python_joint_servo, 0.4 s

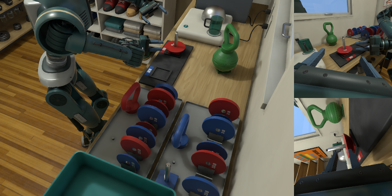R joints 63 -1 -115 85 -19 -95 23, 510 63 912, 99 -1 -10, -10 -2 -99, 34. L joints 43 58 -59 70 -15 62 -127, 533 269 974, 34 -94 -9, -89 -29 -35, 110. Torso joints 437. Base. Camera 214 -1071 1712, 13 68 -72, 98 -19 0
right.servo_j([1.095, -0.018, -2.000, 1.475, -0.326, -1.657, 0.407])
right.gripper.move(0.034)
left.servo_j([0.747, 1.016, -1.021, 1.220, -0.267, 1.082, -2.223])
left.gripper.move(0.110)
torso.move(0.437)
base.move(0.000, 0.000, 0.000)

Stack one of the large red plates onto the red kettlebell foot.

right.servo_j([1.202, 0.244, -1.905, 1.919, -0.057, -1.720, 0.200])
left.servo_j([0.746, 1.014, -1.022, 1.217, -0.267, 1.082, -2.226])
torso.move(0.438)
